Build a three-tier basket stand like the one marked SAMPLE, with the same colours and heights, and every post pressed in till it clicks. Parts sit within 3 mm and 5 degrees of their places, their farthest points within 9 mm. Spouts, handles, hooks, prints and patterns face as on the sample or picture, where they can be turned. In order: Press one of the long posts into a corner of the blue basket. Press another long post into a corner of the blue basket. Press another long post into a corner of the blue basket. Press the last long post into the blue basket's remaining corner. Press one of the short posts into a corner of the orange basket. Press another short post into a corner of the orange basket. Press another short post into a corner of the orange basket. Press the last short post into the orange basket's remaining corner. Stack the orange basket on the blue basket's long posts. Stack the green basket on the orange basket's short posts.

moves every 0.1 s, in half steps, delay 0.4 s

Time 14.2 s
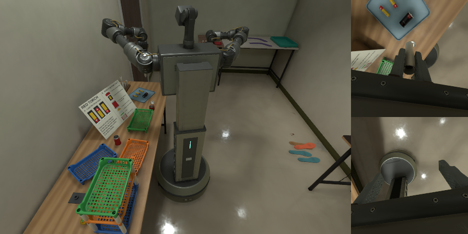C540 R570672614500600500598500518110e628592606 L434664596500600499598500520018e389574560

B503500570
R499498497 B503500572
B503500575
L501500498 B504500578
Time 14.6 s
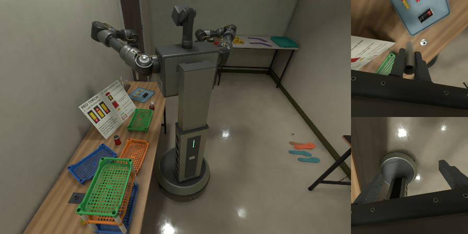C540 R549672621500600500594500534110e607592623 L418664581500600499593500536018e380574538

B504500580
B504500582
B504500583
L501498498 B504500584
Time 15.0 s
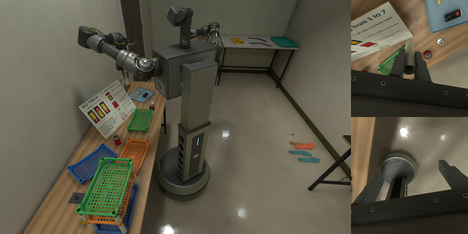C540 R520672625500600500584500554110e576592640 L401664556500600499583500556018e374574506

B504500584
B504500584
B504500583
B504500580
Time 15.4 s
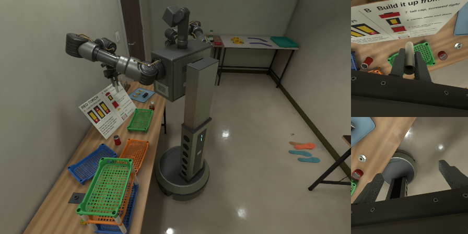C540 R487672622500600500568500573110e538592651 L389665526500600499567500574018e375574471

B504500577
B503500575
B503500573
B503500568
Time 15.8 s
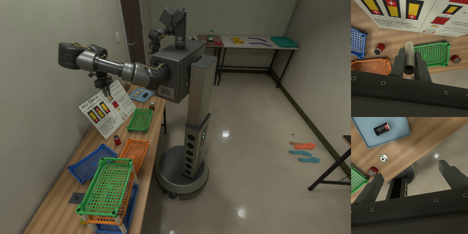C540 R455672610500600500547500588110e497592651 L385664492501600499546500589018e386574435

B503500563
B503500559
B503500554
L501500503 B503500548
